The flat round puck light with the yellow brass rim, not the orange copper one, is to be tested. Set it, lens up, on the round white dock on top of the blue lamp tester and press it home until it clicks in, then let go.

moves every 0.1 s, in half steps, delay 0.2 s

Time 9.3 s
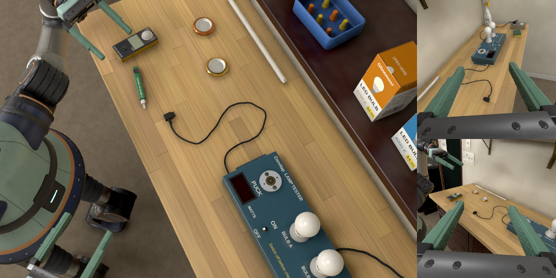C567 R447706294540515590592496460080e412766231 L449712402573533440436504423080e392760455

hold
L512504509501498503500
L527512523503492510500
L548524538506488517500
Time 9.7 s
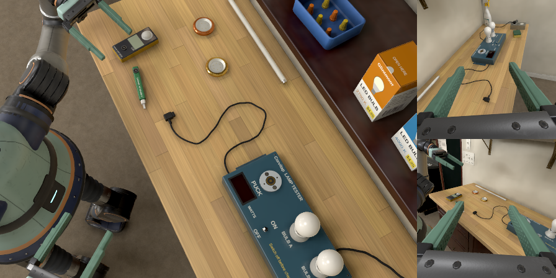C567 R447706294540515590592496460080e412766231 L450712403573533441436504423080e392760455

L566534547508484523500
L577546551510480525500
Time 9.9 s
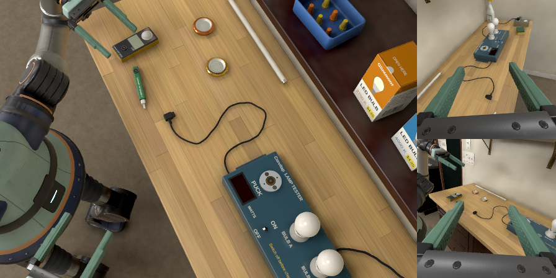C567 R447706294540515590592496460080e412766231 L455715407574539445439502420080e391757456

L581556551509478527500e509468510
L581562546509478527500e515468510
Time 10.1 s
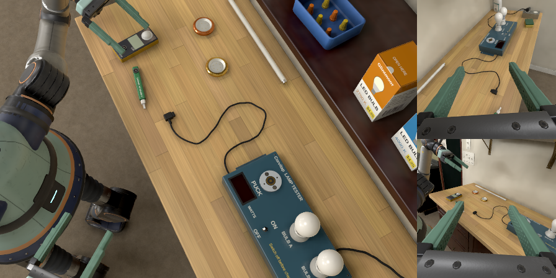C567 R447706294540515590592496460080e412766231 L463719412573548451445499416080e391754457

L580566544511478528500e519464512
L580572542510478530500e528460511
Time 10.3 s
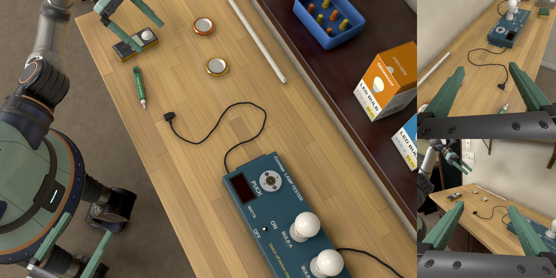C567 R447706294540515590592496460080e412766231 L472726417571557458452496412080e393750458

L577574538511478528500
L574576537511476528500
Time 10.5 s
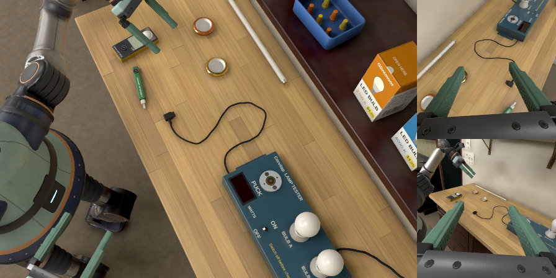C567 R447706294540515590592496460080e412766231 L481734422567566466460494409080e396746459

L571580534511476528500
L566584530511478528500
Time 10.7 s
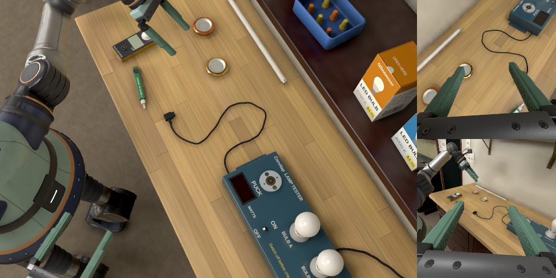C567 R447706294540515590592496460080e412766231 L489742426561575474468494405080e400742460

L562588528511478528500
L557590524511478528500
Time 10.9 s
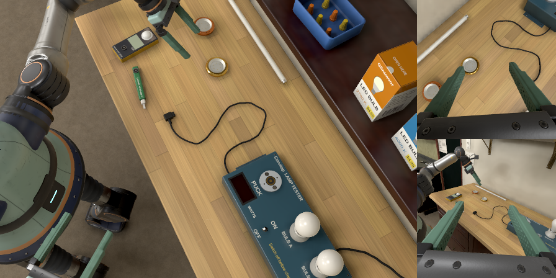C567 R447706294540515590592496460080e412766231 L496751429555582482476495403080e405738461

L552594520509478527500
L541588516508480524500
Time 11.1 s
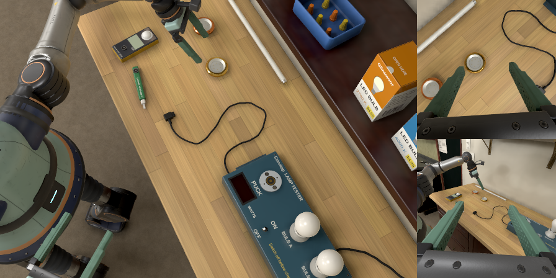C567 R447706294540515590592496460080e412766231 L502761432546588489485496401080e412734460

L528580511507482520500
L518560505506488513500
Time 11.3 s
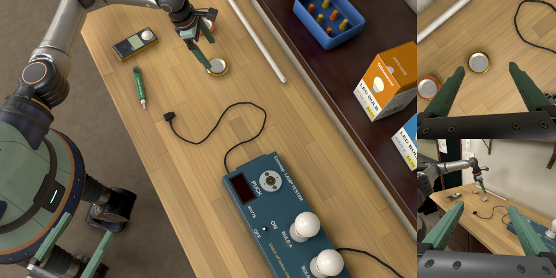C567 R447706294540515590592496460080e412766231 L507771434538592495492498400080e419733459

L510542502
L506524500
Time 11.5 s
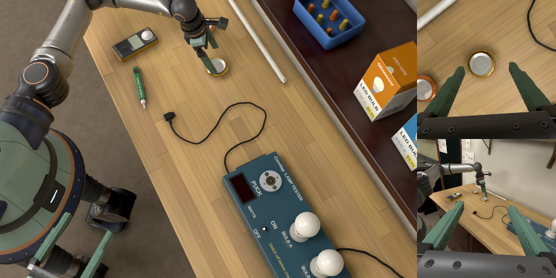C567 R447706294540515590592496460080e412766231 L509778435533594499497500400080e423732458

hold
hold
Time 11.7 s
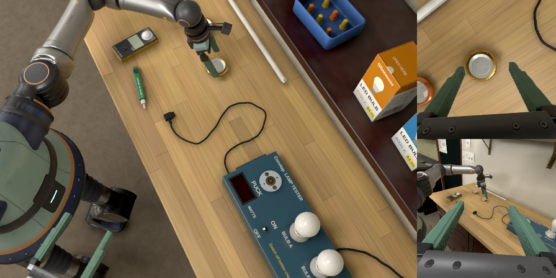C567 R447706294540515590592496460080e412766231 L510781435532595499498500400080e424732458

hold
hold
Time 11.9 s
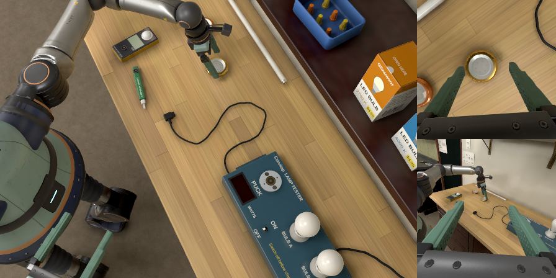C567 R447706294540515590592496460080e412766231 L510781435533595499498500400080e424732458

L502512511
L505524521
L502534518
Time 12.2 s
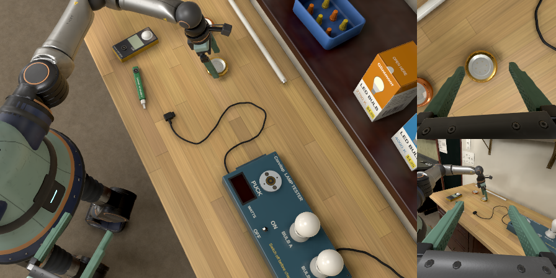C567 R447706294540515590592496460080e412766231 L510781435533594499498500400080e423732458

L500536506
L499530502
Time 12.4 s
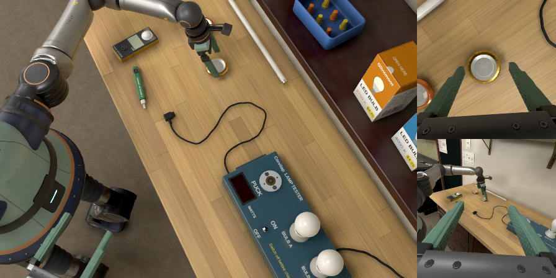C567 R447706294540515590592496460080e412766231 L510784437533594499498500400080e423732458

L500518500
L500508500
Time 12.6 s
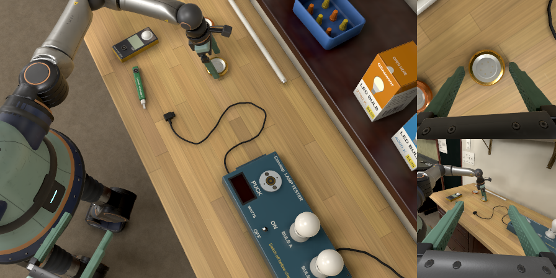C567 R447706294540515590592496460080e412766231 L510788438533595499498500400080e423732458

hold
hold
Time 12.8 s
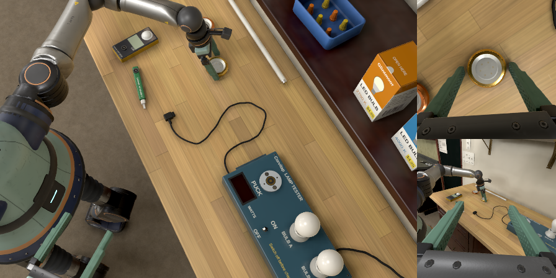C567 R447706294540515590592496460080e412766231 L510790438533595499498500400080e423732458

L500500500500500500460
L500500500500500500460
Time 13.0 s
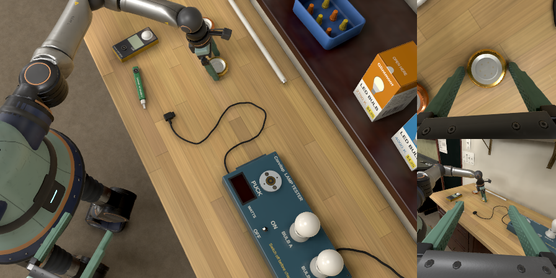C567 R447706294540515590592496460080e412766231 L510790438533594499498500400080e423732458

L500500500500500500460
L500500500500500500490
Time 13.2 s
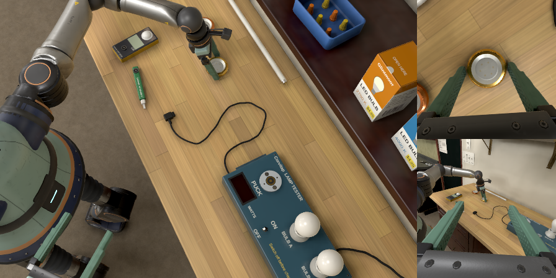C567 R447706294540515590592496460080e412766231 L510790438533594499498500400070e423732458

L501492498500500500490
L501478496500500500490
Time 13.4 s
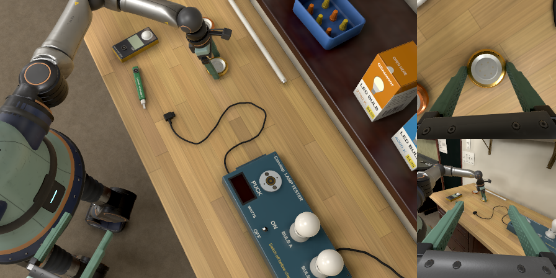C567 R447706294540515590592496460080e412766231 L510790438533594499498500400070e423732458

L505458487500504500500
L509442476500508500500
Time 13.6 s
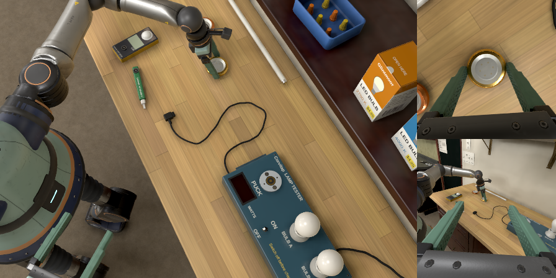C567 R447706294540515590592496460080e412766231 L510788438533595499498500400070e423732458

L517436457500510500500
L522438438500512500500
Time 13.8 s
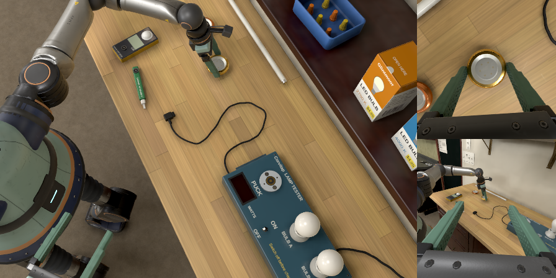C567 R447706294540515590592496460080e412766231 L511782435533594498495500400070e425732457

L527446420500514500500
L529456413500516500500
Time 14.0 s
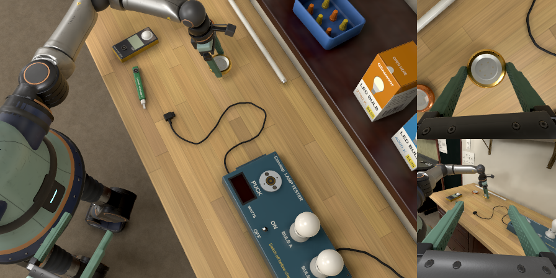C567 R447706294540515590592496460080e412766231 L514775429533594497490500400070e429732456

Re502500501 L530468411500516500500e560484467
L532476407500514500500
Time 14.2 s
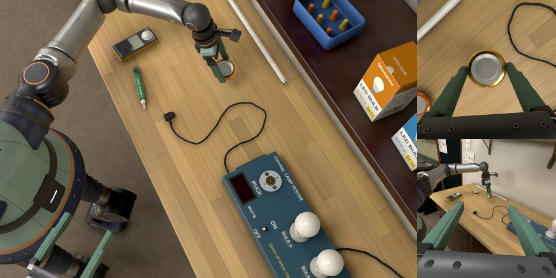C567 R447706294540515590592496460080e412766231 L517770419532595495484500401070e436731452

L534478406500514500500
L532486405500516500500
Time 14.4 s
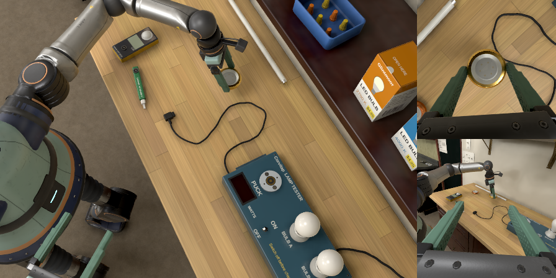C567 R447706294540515590592496460080e412766231 L520767409532595493479500402070e443728448

L532490405499516497500
L533494403499516497500
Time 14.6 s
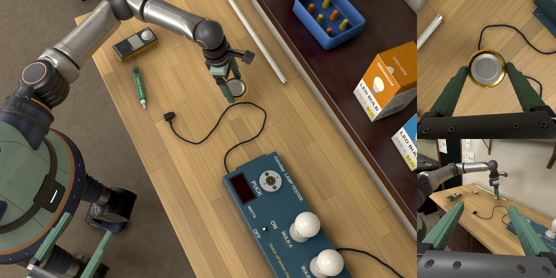C567 R447706294540515590592496460080e412766231 L524766399531595492473500404070e449727443

L532496405500514500500
L533500403500514500500
